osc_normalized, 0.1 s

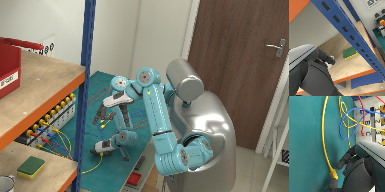R 475 -89 785, 1 -56 -83, 100 2 0, 13, tips 17 27 107, 17 66 108, 7 43 74. L 475 299 1210, 0 0 -100, -100 0 0, 72, tips 15 12 123, 16 -105 124, 6 -44 74. Base. Camera 565 1471 1938, -14 -88 -46, -99 9 14

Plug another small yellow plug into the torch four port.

[0.000, 0.001, -0.006, 0.000, 0.000, 0.000, 0.73, 0.000, 0.000, 0.000, 0.000, 0.000, 0.000, 0.000, 0.000, 0.000, 0.000, 0.000, 0.000, 0.000, 0.000, 0.000, -0.50, 0.000, 0.000, 0.000, 0.000, 0.000, 0.000, 0.000, 0.000, 0.000, 0.000, 0.000, 0.000]
